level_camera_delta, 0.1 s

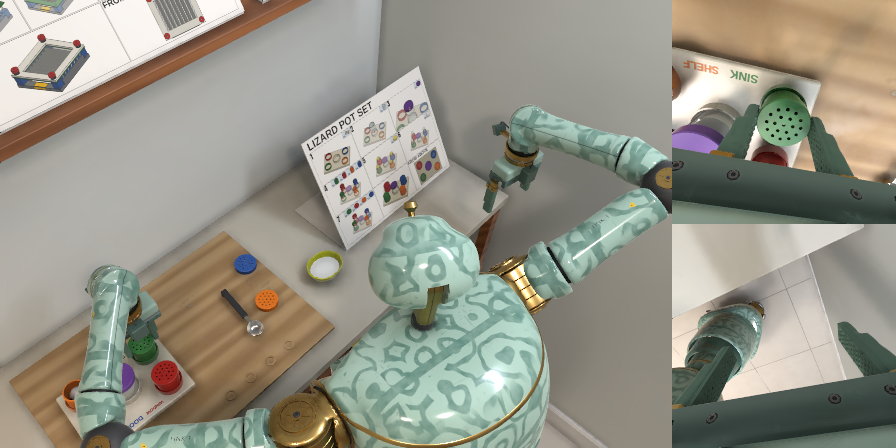R 393 1014 937, 0 100 -1, 81 1 58, 110. L -409 1129 622, -1 100 1, 73 0 68, 53. Base. Camera 1199, 0 77 64, 100 0 0

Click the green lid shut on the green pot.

R498500501500500500500 L500501500499500499490 B500500500
